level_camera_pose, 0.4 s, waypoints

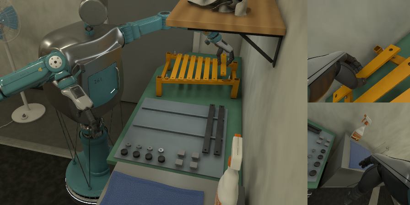R -238 589 741, 0 100 0, 69 0 -73, 96, tips 15 -12 123, 21 106 124, 4 106 125. L 398 691 1402, 1 100 0, -98 1 20, 23, tips 15 -27 124, 24 -65 125, 7 -66 125. Base. Camera 852, 0 57 82, 100 1 0
R441647435500600500569500427096t500500500i500500500m500500500 L600673601501600500402501520023t500500500i500500500m500500500 B500500500

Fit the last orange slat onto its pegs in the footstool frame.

L599678601501600500402501520009t502478493i499511497m499509496
